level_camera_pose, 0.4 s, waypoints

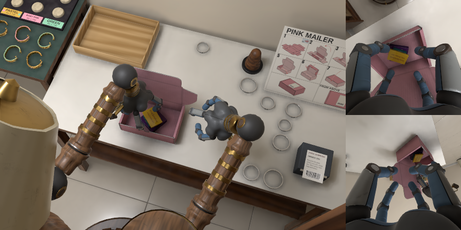R 93 1288 568, -44 77 46, -82 -56 13, 49, tips 0 -34 179, 35 0 179, 0 35 179, -35 0 178. L -140 1379 639, 10 99 3, -99 10 -7, 88, tips 0 54 179, 62 0 179, 0 -54 179, -61 0 179. Base. Camera 2301, -1 91 41, 100 1 0
R523822392456577546418444513049t500500500i500500500m500500500r500500500 L465845410510599503401510493088t500500500i500500500m500500500r500500500 B500500500

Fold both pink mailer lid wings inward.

R523822392456577546418445513050 L454838410522597505409519538089i494500500m500499500r506500500
